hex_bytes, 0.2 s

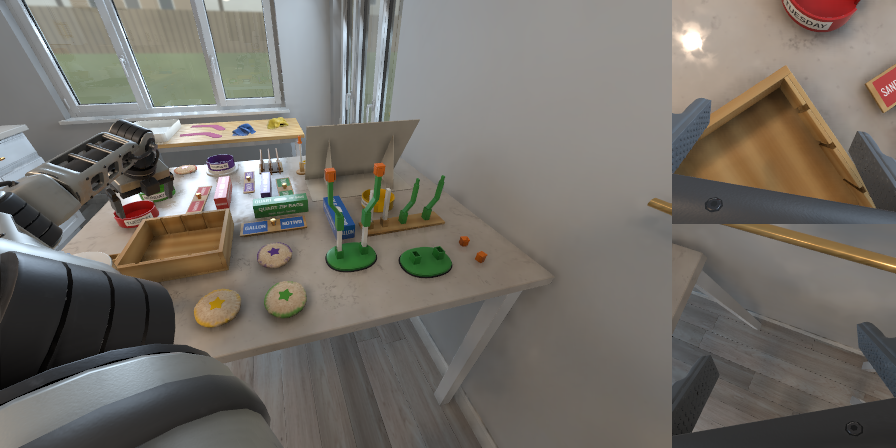R 470 129 22, 39 82 42, 73 0 -68, 110. L -505 338 573, -41 87 25, 52 0 85, 110. Base. Head 43 35. Camera 1363, 0 58 81, 100 0 0

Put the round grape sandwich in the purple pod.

8008008008008008000008027F9805800800800004858800877800800
